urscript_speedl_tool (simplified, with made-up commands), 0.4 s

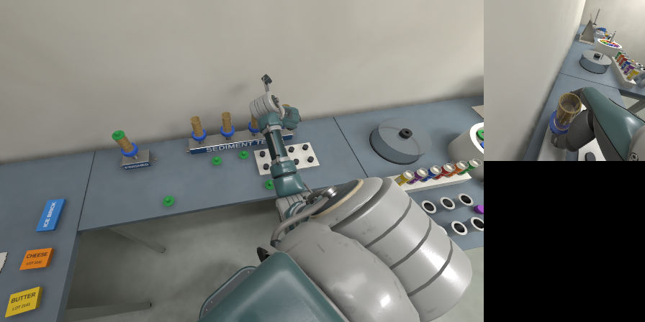R 163 615 576, -4 91 42, 100 1 8, 50, tips 15 10 124, 24 75 125, 7 77 125, -10 42 56, -22 42 51. Base. Head -38 58. Camera 710, 0 85 53, 100 0 0

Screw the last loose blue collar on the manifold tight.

speedl(in_tool([0.001, -0.001, 0.000, 0.84, 0.00, -1.81]), a=5)
rq_move(104)
set_thumb([-0.001, -0.009, 0.000])
set_index([0.000, 0.008, 0.000])
set_middle([0.000, 0.006, 0.000])
set_ring([0.000, 0.000, 0.000])
set_little([-0.001, 0.000, 0.003])
set_base([0.000, 0.000, 0.000])
set_head([0.00, 0.00])
